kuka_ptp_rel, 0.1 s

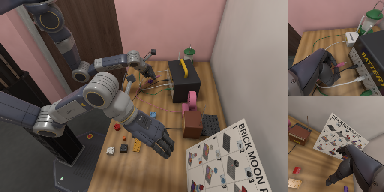R joints -29 45 16 81 -20 -87 8, 600 -56 236, 0 0 -100, 100 0 0, 96, tips 15 -12 123, 21 106 124, 4 106 125, -13 107 122, -28 104 102. L joints 48 10 -28 90 -21 -76 110, 457 442 61, 56 -1 -83, 39 -88 27, 0, tips 17 -35 107, 19 -54 108, 6 -44 67, -10 -41 60, -22 -41 54. Torso joints 629. Base. Camera 689 -281 693, -28 64 -72, 94 34 -7

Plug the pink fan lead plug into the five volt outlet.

L: PTP_REL {A1 0.19, A2 1.09, A3 0.56, A4 -1.87, A5 1.00, A6 0.94, A7 0.14}
L: GRIP(0.6)
